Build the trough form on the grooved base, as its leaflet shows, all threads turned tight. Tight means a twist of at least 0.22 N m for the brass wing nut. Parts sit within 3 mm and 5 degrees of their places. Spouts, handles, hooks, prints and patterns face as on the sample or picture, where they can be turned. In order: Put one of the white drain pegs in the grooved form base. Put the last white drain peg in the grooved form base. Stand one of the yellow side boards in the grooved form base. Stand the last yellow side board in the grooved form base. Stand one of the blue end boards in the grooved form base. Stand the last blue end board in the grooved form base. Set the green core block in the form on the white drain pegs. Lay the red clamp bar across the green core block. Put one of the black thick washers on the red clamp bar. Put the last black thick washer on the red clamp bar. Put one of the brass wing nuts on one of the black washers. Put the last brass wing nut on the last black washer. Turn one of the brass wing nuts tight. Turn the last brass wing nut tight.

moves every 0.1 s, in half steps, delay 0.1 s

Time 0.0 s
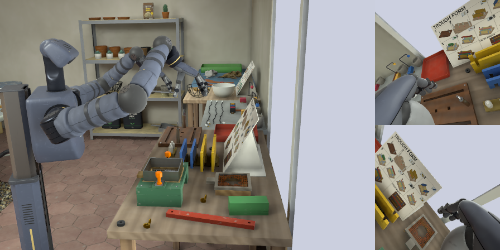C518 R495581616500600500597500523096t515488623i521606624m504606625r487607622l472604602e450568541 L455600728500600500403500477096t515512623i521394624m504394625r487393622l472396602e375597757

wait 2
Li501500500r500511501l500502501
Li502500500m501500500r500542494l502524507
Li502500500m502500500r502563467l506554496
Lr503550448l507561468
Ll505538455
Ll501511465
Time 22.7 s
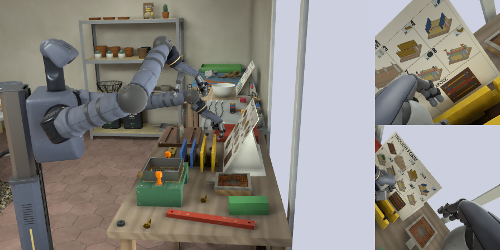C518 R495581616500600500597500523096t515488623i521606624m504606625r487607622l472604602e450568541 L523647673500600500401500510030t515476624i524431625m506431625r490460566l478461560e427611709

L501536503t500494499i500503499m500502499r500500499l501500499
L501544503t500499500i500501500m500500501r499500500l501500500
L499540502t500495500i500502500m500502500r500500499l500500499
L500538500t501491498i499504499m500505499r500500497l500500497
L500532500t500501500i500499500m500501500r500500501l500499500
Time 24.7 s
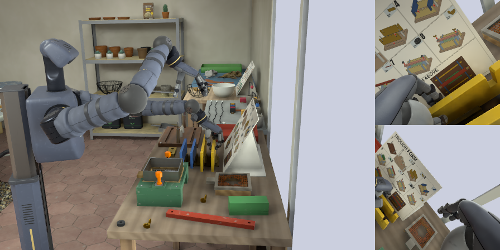C518 R495581616500600500597500523096t515488623i521606624m504606625r487607622l472604602e450568541 L523659674500600500401500510011t515467624i524442625m506441626r490460566l478461560e426618709

Lt501485496i499507498m499508497
L500496500t501487496r500500497l501500497
L500478500r500500497l501500497
L500458500r500500497
L498436503r500500497l500500498
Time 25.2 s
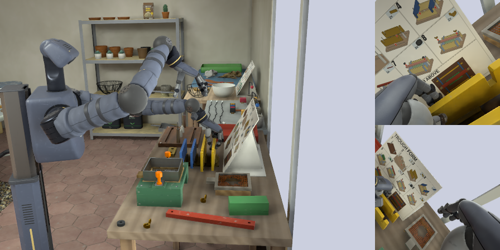C518 R495581616500600500597500523096t515488623i521606624m504606625r487607622l472604602e450568541 L524657674500600500401500510008t515465624i524442625m506442626r490460561l479461555e426617709

L496422509r500500497l500500498
L492410531
L485412552503500499500r500499498l500499498e491456535
L481426573e481464547
L478440588e475470553
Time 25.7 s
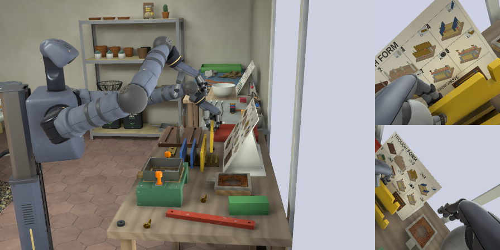C518 R495581616500600500597500523096t515488623i521606624m504606625r487607622l472604602e450568541 L521636682501600501401500510008t515465624i524442625m506443626r491460558l479460552e426608714

L476456599r499499499l500499499
L474468602503500499500
L473478604
L473486604r500498499l500499500
L471494606503500499500
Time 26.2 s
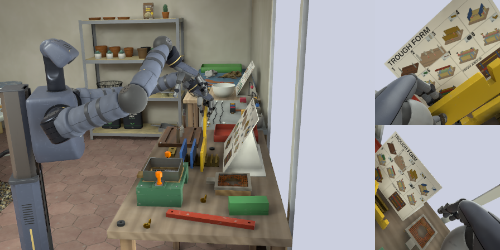C518 R495581616500600500597500523096t515488623i521606624m504606625r487607622l472604602e450568541 L514626709501600502401501510008t515465624i524442625m506443626r490459557l478459551e417604728

L473500607
L473508607
L474514605
L474520602503500499500e469502530
L474526602e468502527
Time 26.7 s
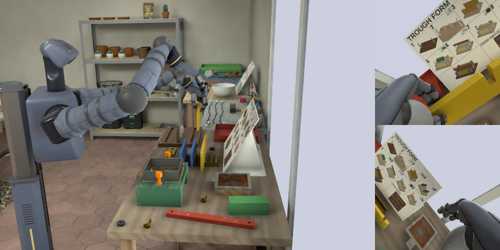C518 R495581616500600500597500523096t515488623i521606624m504606625r487607622l472604602e450568541 L507628738501600503401501510008t515465624i524442625m506443626r490457556l478458551e408605738

L473536600503500499500
L475546593
L480562578501500498500
L484572561
L491568535
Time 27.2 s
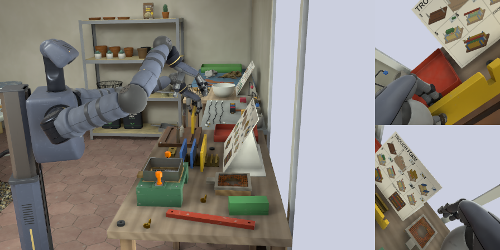C518 R495581616500600500597500523096t515488623i521606624m504606625r487607622l472604602e450569541 L500642762502600505401502511008t515465624i524442625m506443626r490457556l478458551e402608743

L497554512
L499528497503500499500
L499506497
hold
hold
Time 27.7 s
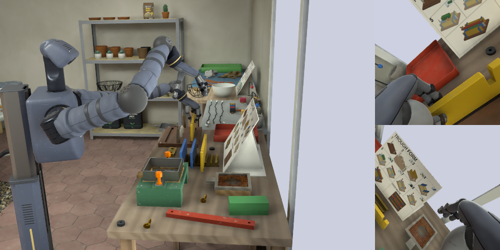C518 R495581616500600500597500523096t515488623i521606624m504606625r487607622l472604602e450569541 L500652765502600506401502510008t515465624i524442625m506443626r490457556l478458551e400613743

hold
hold
hold
L499496497
hold
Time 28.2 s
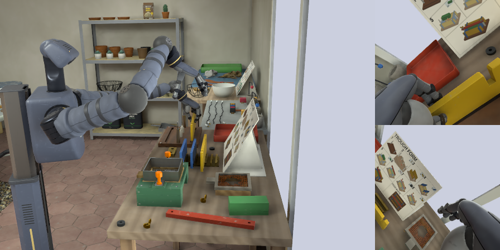C518 R495581616500600500597500523096t515488623i521606624m504606625r487607622l472604602e450569541 L500651765502600506401502510008t515465624i524442625m506443626r490457556l478458551e400613743

hold
hold
L500504500498502499500
L499508502496506499500
hold
